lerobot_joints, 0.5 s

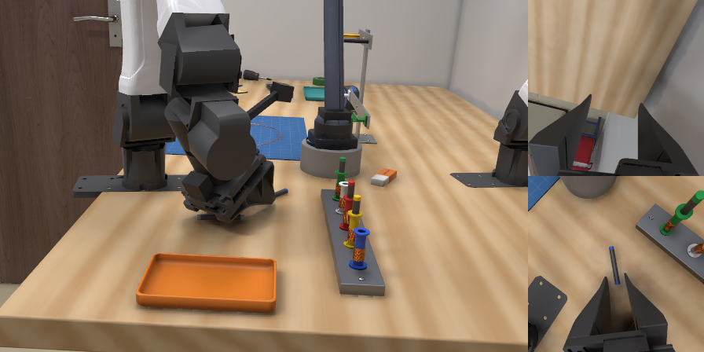R joints 22 -4 147 48 61 66, 146 -137 14, -34 39 -86, 73 68 2, 27. L joints 0 25 73 81 89 -4, 400 296 125, 1 -3 -100, 8 100 -2, 75. Camera 842 -249 281, -93 15 -32, 15 99 4
{"right_j1.pos": 22.3, "right_j2.pos": -4.3, "right_j3.pos": 146.9, "right_j4.pos": 48.1, "right_j5.pos": 60.5, "right_j6.pos": 66.2, "right_grip.pos": 36, "left_j1.pos": 0.5, "left_j2.pos": 24.9, "left_j3.pos": 73.2, "left_j4.pos": 81.5, "left_j5.pos": 88.5, "left_j6.pos": -4.3, "left_grip.pos": 100}

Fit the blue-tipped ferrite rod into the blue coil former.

{"right_j1.pos": 21.9, "right_j2.pos": -3.8, "right_j3.pos": 147.1, "right_j4.pos": 48.6, "right_j5.pos": 60.1, "right_j6.pos": 65.7, "right_grip.pos": 0, "left_j1.pos": 0.5, "left_j2.pos": 24.9, "left_j3.pos": 73.2, "left_j4.pos": 81.5, "left_j5.pos": 88.5, "left_j6.pos": -4.3, "left_grip.pos": 100}
